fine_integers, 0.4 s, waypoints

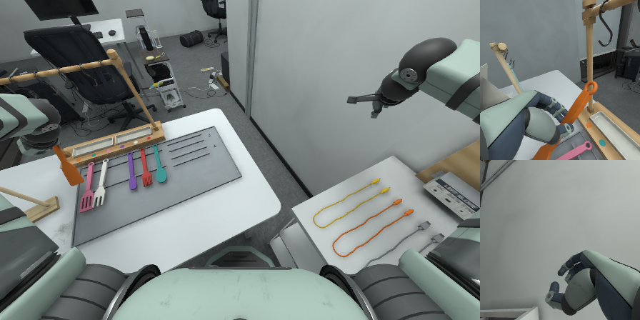R 562 -446 272, 2 -32 -95, 87 -46 17, 7, tips 15 25 90, 15 53 92, 6 36 62, -8 34 56. L 474 632 206, 53 26 -81, 43 -90 -1, 11, tips 13 -27 104, 20 -51 105, 5 -50 104, -8 -36 47. Base. Head 0 55. Camera 126 1 618, 57 0 -82, 0 -100 0
56194,-44556,27173,24499,14445,-2067,692,1483,2523,9042,1496,5314,9151,567,3638,6170,-822,3383,5552,47410,63156,20642,-27833,-6227,-9101,1054,1298,-2711,10396,1957,-5053,10540,520,-4997,10439,-847,-3597,4707,0,0,0,20,9595

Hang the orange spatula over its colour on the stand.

56191,-44570,27178,24506,14447,-2054,710,1487,2498,9048,1472,5365,9147,566,3714,6104,-820,3380,5538,46903,67892,26275,-25668,-5798,-13132,0,1487,-4467,9796,1829,-3941,10126,485,-4325,10112,-845,-3582,4715,4,12,-2,28,9591
